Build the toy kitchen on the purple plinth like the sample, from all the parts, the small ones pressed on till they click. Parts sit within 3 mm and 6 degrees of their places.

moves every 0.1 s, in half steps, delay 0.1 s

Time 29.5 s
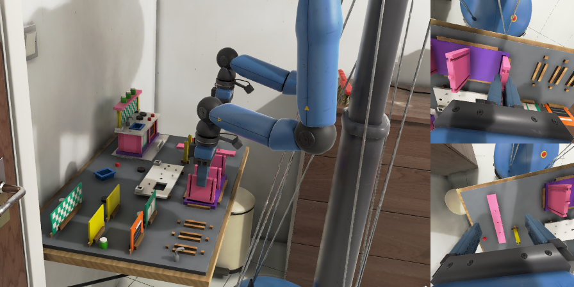C523 R519656658500600500481500402094e593605629 L504671569495600500482500402011e570605520

L500500500
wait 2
L501502502
L501504504502500499500
L501504504
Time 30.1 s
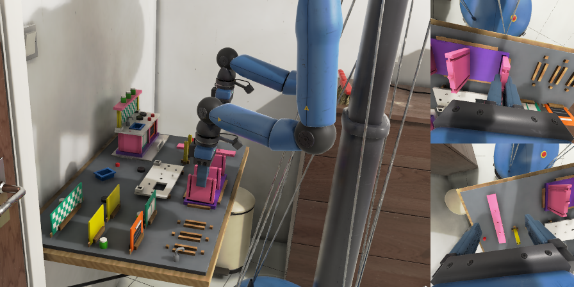C523 R519656658500600500481500402094e593605629 L504671569495600500482500402011e570605520

L501506502
L503504500
L504500499
L502502499500500497500
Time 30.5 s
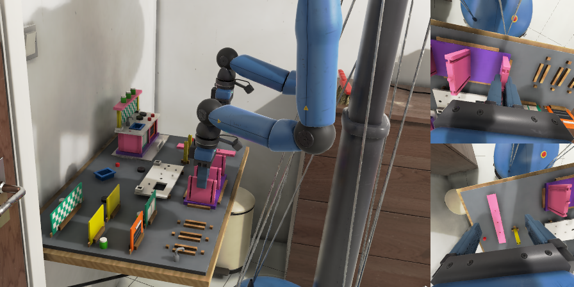C523 R519656658500600500481500402094e593605629 L505672570496600501482500402011e569605520

L499506498499500493500
L497508500499500493500
L498510501499500496500
hold
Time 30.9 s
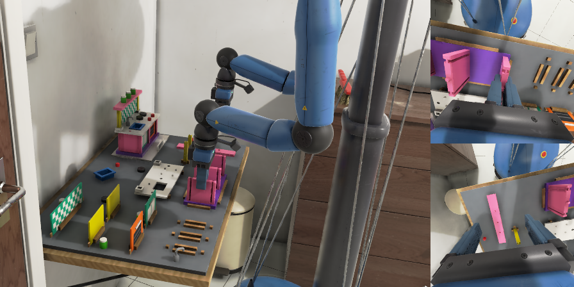C523 R519656658500600500481500402094e593605629 L504673570499600501482501402011e568605521

L500502500
hold
hold
L500500500
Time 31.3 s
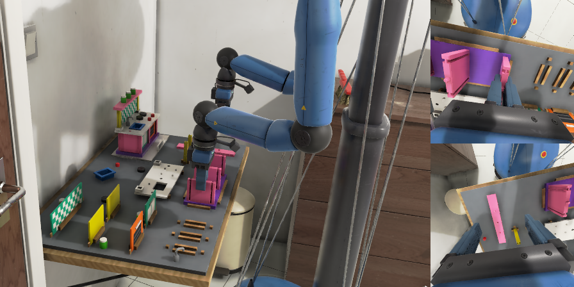C523 R519656658500600500481500402094e593605629 L504674570500600500482500402011e568606522

hold
hold
hold
L500500500500500500510
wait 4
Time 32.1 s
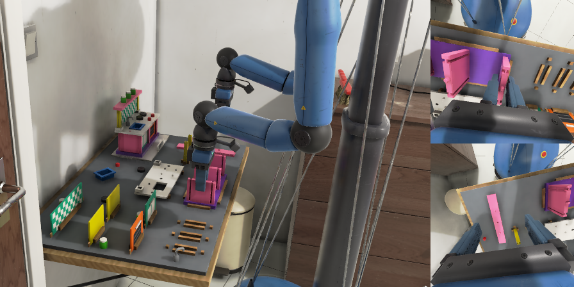C523 R519656658500600500481500402094e593605629 L504674570500600500482500402021e568606522

hold
hold
hold
hold
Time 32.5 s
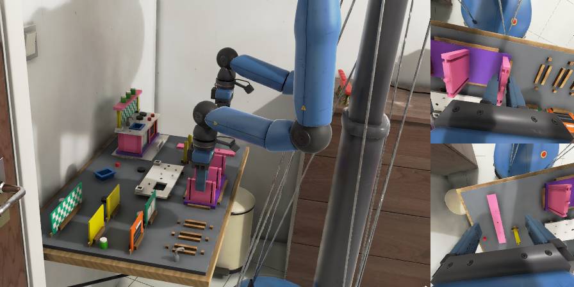C523 R519656658500600500481500402094e593605629 L504674570500600500482500402021e568606522

hold
L502500499
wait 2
L500484500
L500466500
L499446498
L497432497500500500497
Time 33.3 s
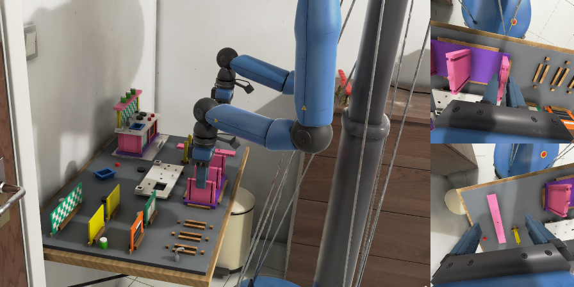C523 R519656658500600500481500402094e593605629 L504671570500600501482500402021e568605521

L493446495500504500500
L489472494499508498500
L485488492499518498500
L482492489500528500500
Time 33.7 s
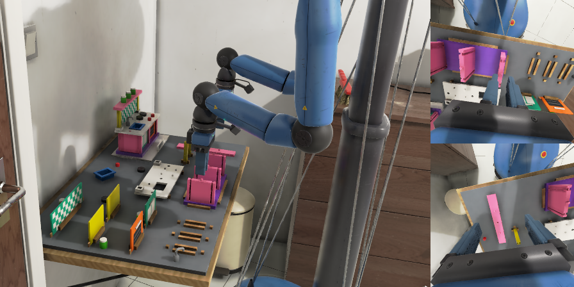C523 R519656658500600500481500402094e593605629 L503660569500600500479500402018e568606522

L478496484500534500500
L476498484500536500500
L474500483500536500500
L473502481498536501500
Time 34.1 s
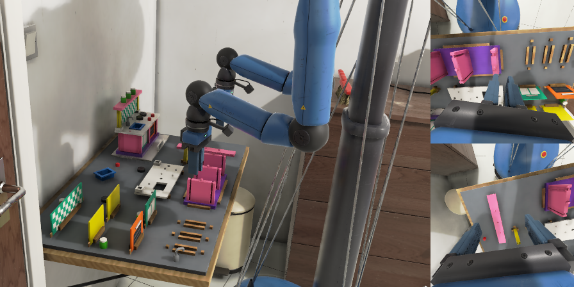C523 R519656658500600500481500402094e593605629 L498659566500600501456501410018e566606524

L471504483498536501500
L471504483500536500500
L471502483500536500500
L473502481500536500500
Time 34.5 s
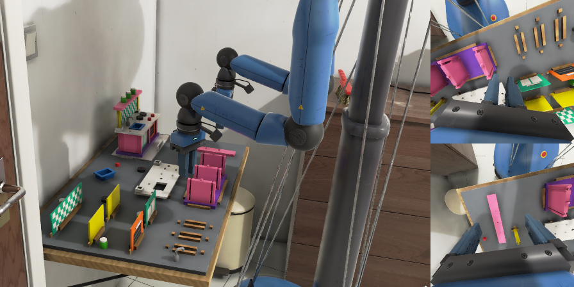C523 R519656658500600500481500402094e593605629 L492659562500600500433500425018e564606526

L473502481500538503500
L473504481500538503500
L473504481500536500500
L471502483500536500500
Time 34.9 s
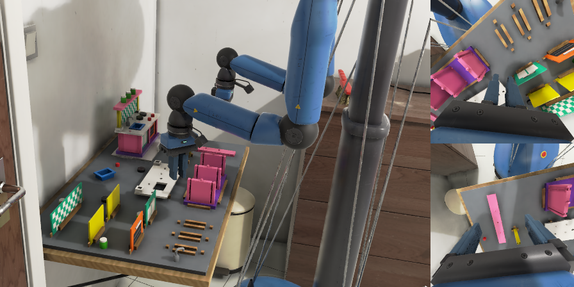C523 R519656658500600500481500402094e593605629 L486660558500600500415500447018e561606528

L471502483498536501500
L473502481498536501500
L472502480500536500500
L473502481500536500500
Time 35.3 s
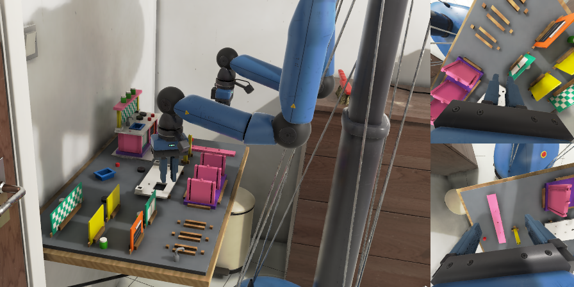C523 R519656658500600500481500402094e593605629 L480661554500600500404500473018e556607530

L474504483500536500500
L474504483498536501500
L477506486498534501500
L481510487500530500500
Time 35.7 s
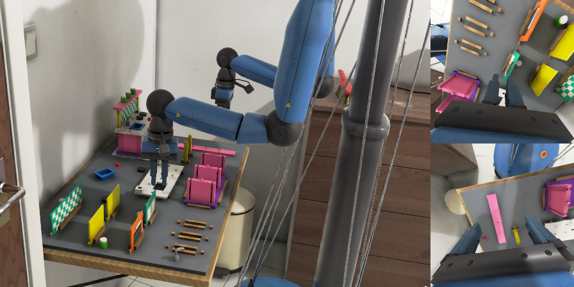C523 R519656658500600500481500402094e593605629 L474662550500600500400500500018e552606531

L486512491500522500500
L492512494500514500500
L493518495
L493524495
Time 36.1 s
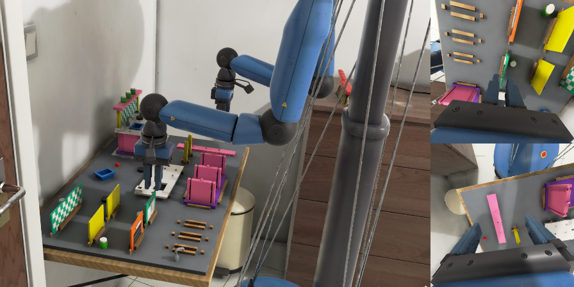C523 R519656658500600500481500402094e593605629 L470664547500600500402500518018e549606531

L495522497
L499512498
L500506500
hold
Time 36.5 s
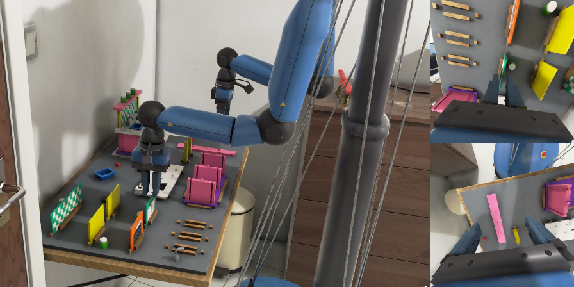C523 R519656658500600500481500402094e593605629 L469669547500600500402500518018e548606531

L501502502
hold
hold
hold
